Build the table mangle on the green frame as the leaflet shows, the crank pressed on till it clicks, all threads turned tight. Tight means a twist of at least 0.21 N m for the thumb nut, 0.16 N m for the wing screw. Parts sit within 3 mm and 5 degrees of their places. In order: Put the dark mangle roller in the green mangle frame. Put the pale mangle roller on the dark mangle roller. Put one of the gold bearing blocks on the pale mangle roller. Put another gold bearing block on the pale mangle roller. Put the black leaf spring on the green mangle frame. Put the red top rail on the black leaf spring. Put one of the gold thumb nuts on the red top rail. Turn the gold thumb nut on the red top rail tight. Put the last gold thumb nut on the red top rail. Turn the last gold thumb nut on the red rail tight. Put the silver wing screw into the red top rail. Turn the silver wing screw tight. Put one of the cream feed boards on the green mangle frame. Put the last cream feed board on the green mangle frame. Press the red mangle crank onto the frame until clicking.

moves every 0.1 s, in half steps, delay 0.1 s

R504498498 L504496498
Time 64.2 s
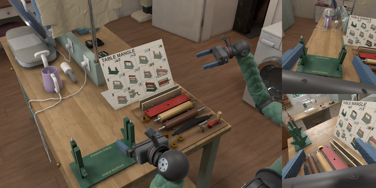C538 R568689553405527487487502599110e684780572 L487677413445529578583510555110e488763306

R504494498 L504494498
R504486500e496492498 L504484500e500490498
R502474500e496480498 L504474500e502478500
R504462498e498468498 L504462498e502466500
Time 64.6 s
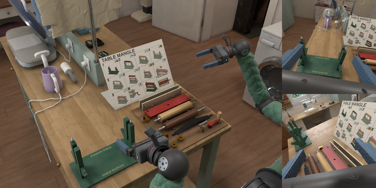C538 R568687553405528487487502599110e684779572 L487675413445529578583509555110e488762306

R504454498e496460500 L504454498e500460498
R504444500e494450501 L502442498e498444498
R502442500e494448501 L502440500e498442498
R504446498e494452501 L504444500e498448498
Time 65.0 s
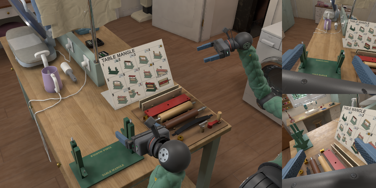C538 R568677553405528487487502599110e684770572 L487665413445529578583510555110e487753305

R504454498e496460500 L504454498e500458498
R504458500e496464498 L504458498e502464498
R502456500e496462498 L504458498e502462500
R504454498e496460498 L504454500e500458500
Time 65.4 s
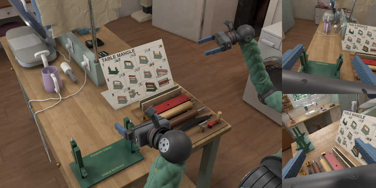C538 R568668553405528487487502599110e684761572 L487656413445529578583509555110e487743305

R504456498e498462498 L504456500e502460500
R504452500e496458498 L504450498e500456498
R504452500e496458500 L504450498e500456498
R504456498e496462498 L504456498e500460500
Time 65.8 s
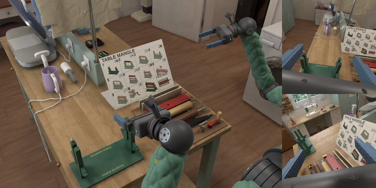C538 R568658553405528487487502599110e684751572 L487646413445529578583510555110e487734305

R504458498e498464498 L504458500e502464500
R502452498e496458498 L504452500e502456498
R504452500e496456498 L504450498e502454498
R504452500e496458498 L504450498e500456500
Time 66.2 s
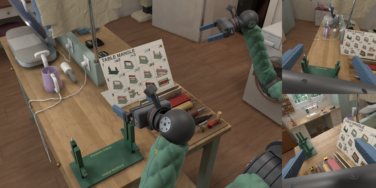C538 R568649553405528487487502599110e684742572 L487637413445529578583510555110e487725305

R504456498e498460498 L504454498e502460500
R504460498e500464496 L504460500e504466500
R504472498e501476494 L504472498e504478500
R504484500e498488496 L504484498
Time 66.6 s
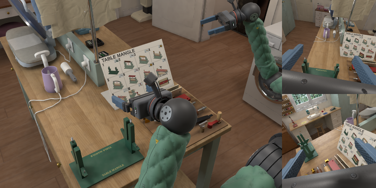C538 R568641553405528487487502599110e684733572 L487629413445529578583510555110e487716305

hold
hold
hold
hold
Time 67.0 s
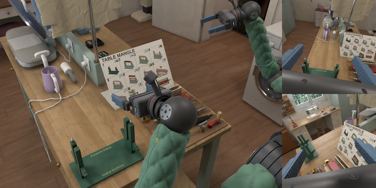C538 R568640553405528487487502599110e685732572 L487628413445529578583510555110e488715306

L504494498
B499502500
B497508500
B495515500
B492523500
